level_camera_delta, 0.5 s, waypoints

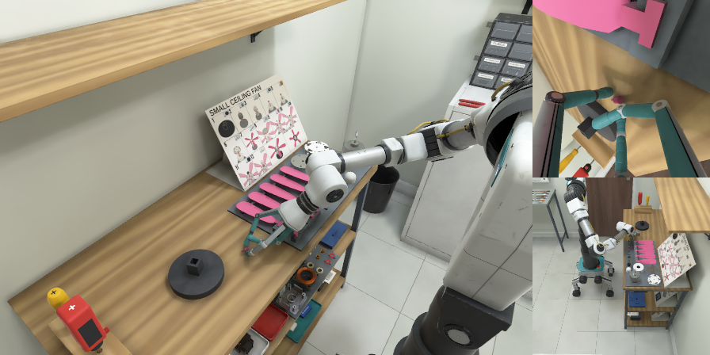R -46 737 615, -70 71 -11, 49 36 -80, 38, tips 0 -20 200, -31 -18 160, -17 10 199. Base. Camera 1544, 0 61 79, 100 0 0

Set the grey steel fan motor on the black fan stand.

R500500500500500500489t500509500i498499494m508496500 B500500500
